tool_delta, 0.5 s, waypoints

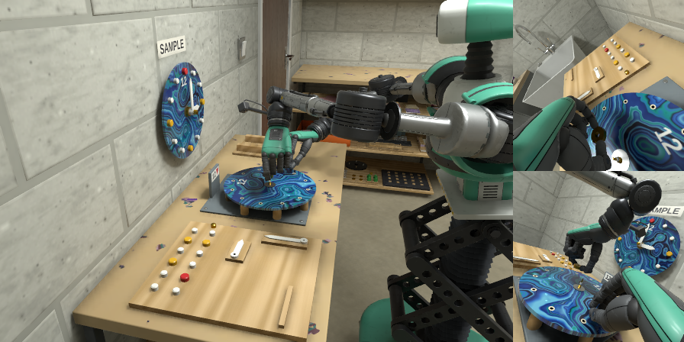R 102 459 1040, -37 77 -52, -73 -59 -34, 0, tips 15 40 125, 21 52 125, 4 50 125, -12 51 122, -28 90 109. L 36 446 921, 0 100 -1, 16 1 99, 11, tips 18 -29 106, 18 -64 108, 6 -45 62, -10 -42 56, -22 -42 51. Base. Camera 528, 0 42 91, 100 0 0

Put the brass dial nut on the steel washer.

R500500500t500502500i500498499m500500500r500500500l500500500 L502534509500500470489t500495498i501507497m500500500r500500500l500500500 B500500500
